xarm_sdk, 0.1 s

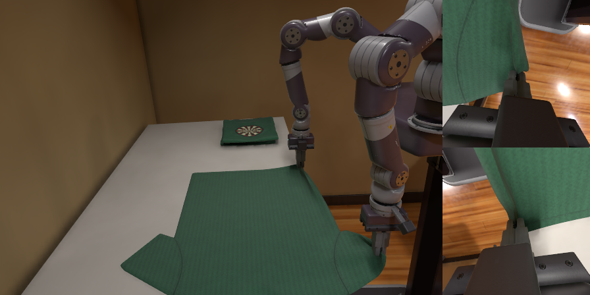R 313 -250 35, 0 0 -100, 100 0 0, 5. L 189 256 38, 0 0 -100, -100 0 0, 4. Base. Camera 505 967 657, 9 -91 -40, -99 -6 -8
right.set_servo_cartesian([312.8, -250.3, 35.0, 179.8, 0.2, 89.7])
right.set_gripper_position(41)
left.set_servo_cartesian([189.4, 256.5, 37.7, -180.0, 0.0, -89.9])
left.set_gripper_position(38)
base.move(0.0, 0.0, 0.0)

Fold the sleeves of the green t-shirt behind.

right.set_servo_cartesian([313.8, -250.2, 37.2, 180.3, 0.1, 89.7])
right.set_gripper_position(16)
left.set_servo_cartesian([191.3, 256.4, 45.1, -179.9, 0.0, -89.9])
left.set_gripper_position(12)
base.move(0.0, -0.1, 0.0)
